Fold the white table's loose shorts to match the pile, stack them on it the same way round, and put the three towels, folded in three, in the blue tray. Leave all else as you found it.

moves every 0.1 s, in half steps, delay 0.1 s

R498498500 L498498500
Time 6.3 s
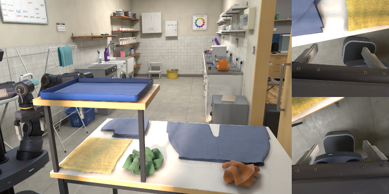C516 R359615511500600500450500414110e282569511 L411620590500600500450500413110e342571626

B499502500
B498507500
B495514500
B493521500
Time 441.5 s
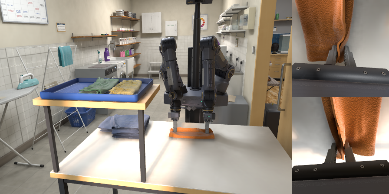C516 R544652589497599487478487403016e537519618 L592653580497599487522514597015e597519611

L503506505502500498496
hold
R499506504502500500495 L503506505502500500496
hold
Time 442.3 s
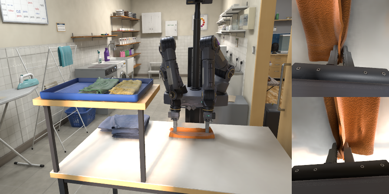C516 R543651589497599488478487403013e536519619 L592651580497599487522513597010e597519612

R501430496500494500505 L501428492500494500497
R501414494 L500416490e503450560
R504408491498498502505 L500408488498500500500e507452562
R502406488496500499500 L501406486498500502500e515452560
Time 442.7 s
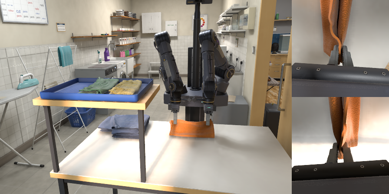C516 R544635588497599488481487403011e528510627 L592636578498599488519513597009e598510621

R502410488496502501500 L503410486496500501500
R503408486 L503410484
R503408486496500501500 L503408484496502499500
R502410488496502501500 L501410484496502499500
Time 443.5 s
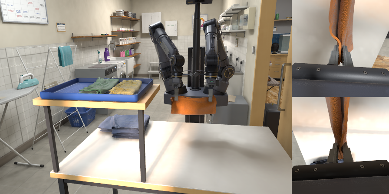C516 R544596582496598483479482404011e521496651 L592596572496598482521518596009e609494643

R502408490494500501500 L501410492494500501500
R503408493494502501500 L502408490494500501500e527484530
R503408493493502503500 L503408493494502501500e523488527
R503408493493500503500 L503408493494502501500
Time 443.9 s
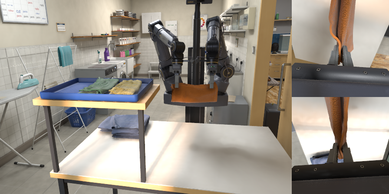C516 R545576580495598478479478405011e520492660 L592576569495597478521522595009e616490651

R503408493494500501500 L501408492494500501500
R503408493494500501500 L502408490494500501500
R503406493493500503500 L501408492494500501500e518494512
R503408493493502503500 L503408493493500503500e513496508
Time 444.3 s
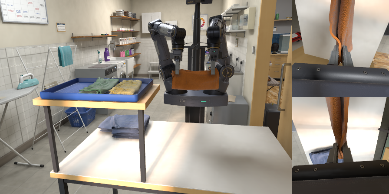C516 R545556578495597474479474406011e521490666 L593557567495596474521526594009e622487655

R501406492494502501500 L503404493493502503500e511498504
R503408493494500501500 L503408493494502501500
R503410493493500503500 L501410492494500501500
R503414494493502503500 L501414492494500501500
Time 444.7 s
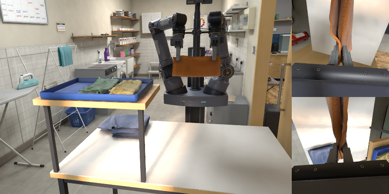C516 R546537576493595471479470407011e522490667 L593537565493595470522531593009e625487657

R503420494494502501500 L503420494496500501500
R501440496496500501500 L503440496496500501500
R501458496 L501458496
R502480500498500502500 L500480498
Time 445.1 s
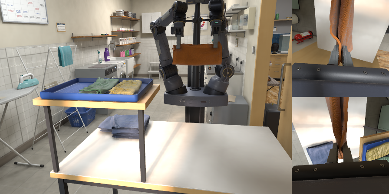C516 R546522575492594468479467408011e524490664 L594522564493594467521534592009e625487654

R502492502
hold
hold
hold
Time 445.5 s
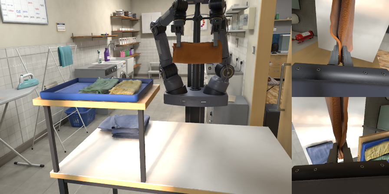C516 R546520575492594467479466408011e525490664 L593520563493594467521534592009e625487653

L502498502 B499498500
R502498502498500500500 B498492500
R500498502 B497485500
B495477500
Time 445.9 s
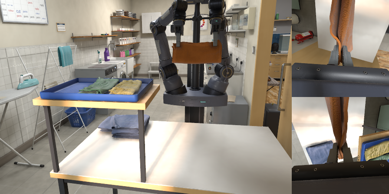C516 R545520576492594467479466408011e523490665 L592520564492594467521534592009e624487654

L495500503498500500500 B493470500
L497498506e493500503 B491463500
B489458500
B488451500
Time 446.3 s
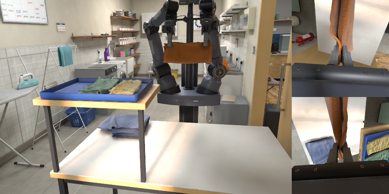C516 R532520582492594467479466408011e512490670 L580520571492594467521534592009e613487660

B487446500
B486441500
B485439500
B484435501
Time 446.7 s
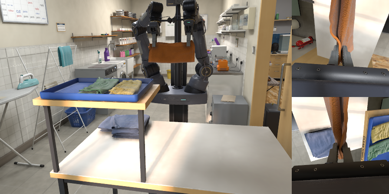C516 R510520593492594467479466408011e492490680 L558520582492594467521534592009e592487671

B484433501
B483429500
B483429500
B482428500
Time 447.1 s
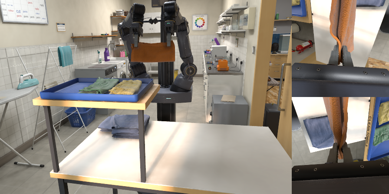C516 R484520606492594467479466408011e465490694 L531520595493594467521534592009e565487684

B483429500
B483429500
B484432500
B484434500
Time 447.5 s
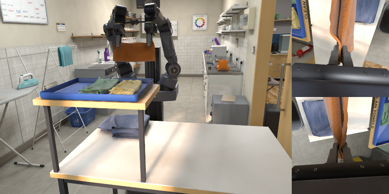C516 R456520620492594467479466408011e438490708 L503520609493594467521534592009e537487698

B485437501
B486442500
B487447500
B488453500
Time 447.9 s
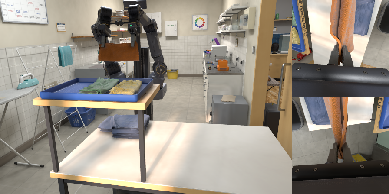C516 R431520633493594467479466408011e413490720 L479520622493594467521534592009e512487710

B490458500
R504498503 B491464500
B493470500
B495478500
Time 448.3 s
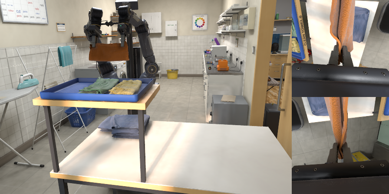C516 R416520640493594467479466408011e396490729 L463520629493594467521534592009e496487719

B496485500
B498492500
B500497502
B500495507
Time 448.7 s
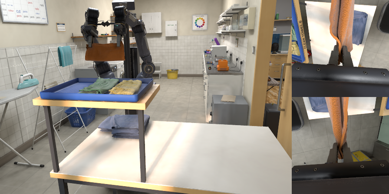C516 R411520643493594467479466408011e389490732 L458520632493594467521534592009e489487722

L502500500 B500490514
B500484521
B500479528
B500474535
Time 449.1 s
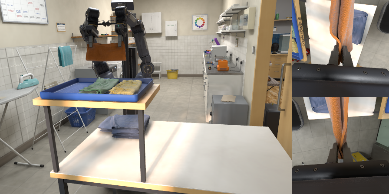C516 R412520642494594466483466408011e387490730 L460521633494594466517534593009e487487724

B500469541
L500498502500500500497 B501464548
B501460553
B501456559
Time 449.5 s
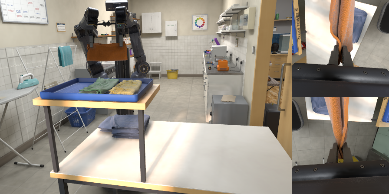C516 R414520639498594466495466406011e378490724 L462520636498594466505534594009e478487730

B501453563
B502449568
B503445573
B503443576
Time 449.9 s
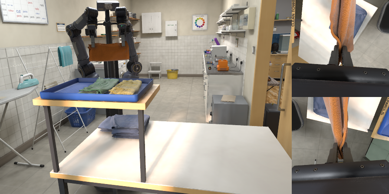C516 R417520635505594466513466407011e366490712 L465520642505594466487534593008e463487736

B503440579
B503440580
B503438583
B503436586
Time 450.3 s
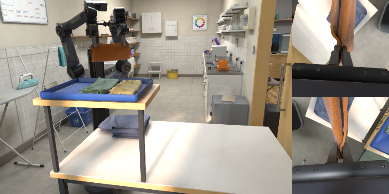C516 R421520631513594468535465413011e354490694 L467520649513594468465534587008e443487740

B503436584
B504435587
B504436585
R500500502500498500505 B503437584
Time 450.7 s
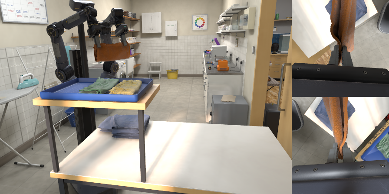C516 R427520629521594472556465425011e346490672 L466520657521594473444534576008e420487740

B503437585
R498498502500500500500 B503439582
B503441578
B503443576
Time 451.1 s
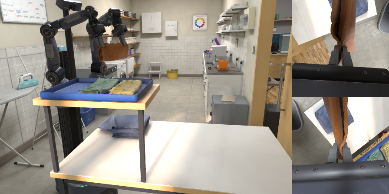C516 R433520628527594478573466440011e344490650 L464520665527594478428534560008e399487734

R498498502 B503447571
B502450567
B501453562
B501458556
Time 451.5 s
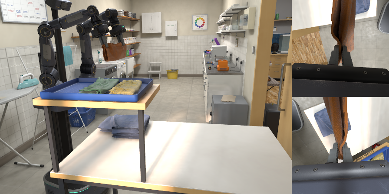C516 R439520628530594485583466457011e346490631 L461520671530594485417534544008e383487724

B501462551
B501466546
B500470539
B500476532
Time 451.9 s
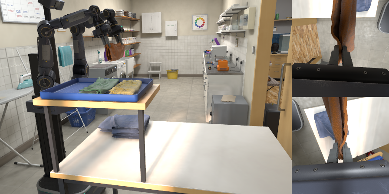C516 R442520628532594489589466469010e351490617 L458520674532594489411534531008e372487715

B500480526
B500486518
B500491512
hold
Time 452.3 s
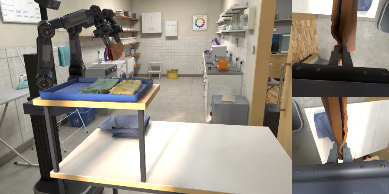C516 R444520629533594491591466476010e354490611 L456520676533594492409534525008e368487710

B500496501
B500490499
B500481500
B499473500
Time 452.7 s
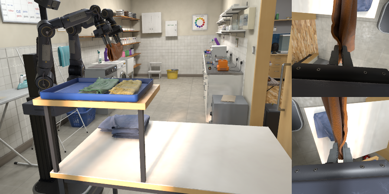C516 R443520627533594491591466476010e354490608 L456520675533594491409534524008e367487708

B499465499
B499458499
B499452499
B499447499
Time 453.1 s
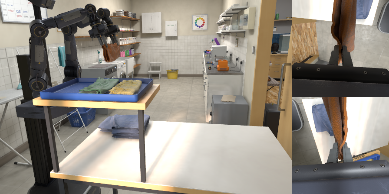C516 R439520612533594491591466476010e350490595 L451520659533594491409534524008e363487694

B499441499
B499438499
B499434499
B499429499
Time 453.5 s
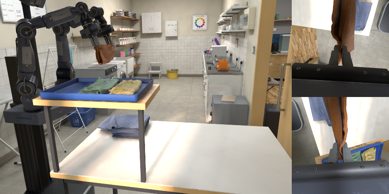C516 R432520587533594491591466476010e343490571 L444520634533594491409534525008e356487671

B499428499
B498428499
B498429499
B498427499
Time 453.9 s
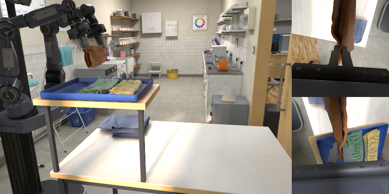C516 R423520557533594491591466475010e334490542 L436520604533594491409534525008e348487641

B499430499
B499432499
B499435499
B499440499
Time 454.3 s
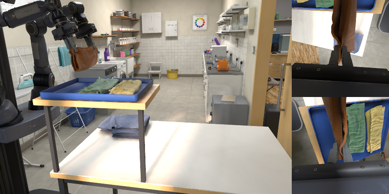C516 R414520527533594491591466475010e325490513 L427520574533594491409534525008e339487612

B499446499
B499450499
B499457499
B499463499
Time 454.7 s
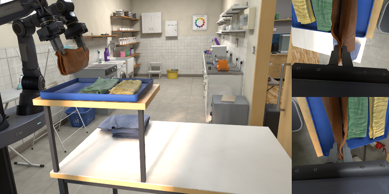C516 R407520505533594491590466475010e318490490 L421520552533594491410534526008e332487589

B500471500
B500478500
B500487500
B499494500
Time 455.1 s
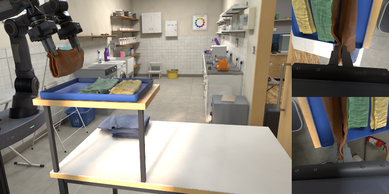C516 R404520494533594491590466475010e315490477 L417520541533594491410534526008e329487577

hold
hold
hold
hold
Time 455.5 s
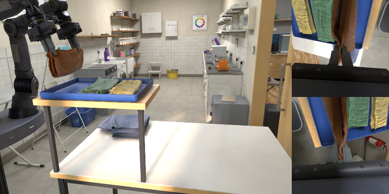C516 R404520494533594491590466475010e314490476 L417520541533594491410534525008e328487575

hold
hold
hold
hold
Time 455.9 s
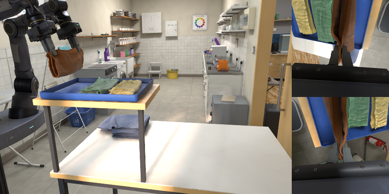C516 R404520494533594491590466475010e314490476 L417520541533594491410534526008e328487575

hold
hold
hold
R504502501499498496500 L504502499499498496500
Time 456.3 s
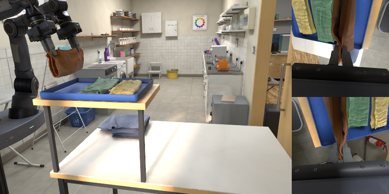C516 R404520494533594491590466475010e314490476 L417520541533594491410534526008e328487575

R513508498498498491500 L515508497496498489500
R521512496495496485500 L525514495494496480500
R528516493494496478500 L536516493492496476500
R532520494494496477500 L540518491493496474500
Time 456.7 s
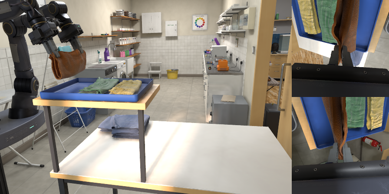C516 R408523493540591490588458477010e313490475 L421523539542590489413543523008e327487576

R532524494494496477500 L540522491493496474500
R530526493494498480500 L538524491494496477500
R527526495495498483500 L536526493495498481500
R523528494497498485500 L532528494495500483500
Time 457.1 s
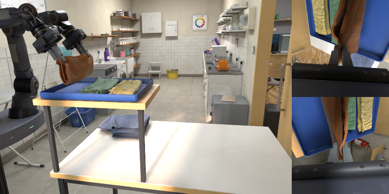C516 R415528491554583487581445481010e310490474 L430528537557581487421558519008e325487575

R517530495498500487500 L525532495494500487500e501504486
R506534499 L511536498498500491500
R496536501 L495540503
R487538504500500502500 L481538505502500502500
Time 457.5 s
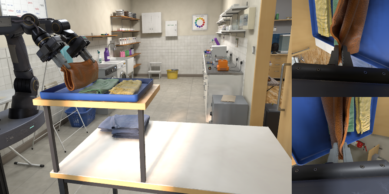C516 R418535491559580486577439481010e309490473 L435536536563576485426564518008e325487573

R480534506501500506500 L472536507501500506500
R476536508502500511500 L466536510502500513500
R474536507503500515500 L463536511505500517500
R472536507505500519500 L461536511506500522500
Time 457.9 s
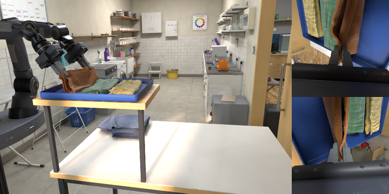C516 R414544491554583487581444481010e309490473 L429544538557581486421559519008e323487574

R472534507506500522500 L463534511506500522500
R474532507506500523500 L465530512505500525500
R474530507507500526500 L466528510507500528500
R477526506507500528500 L468526510507500530500e521504484
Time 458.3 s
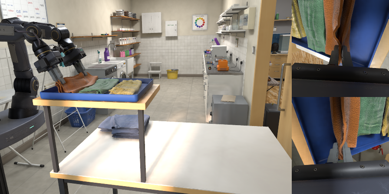C516 R409551493540591490588458479010e311490473 L422551540542590490413544521008e324487575

R477524506505500525500 L468522508507500528500
R481518505505500519500 L475516505506500522500
R485512505504500513500 L480512506505500515500
R491504502 L489506504502500509500
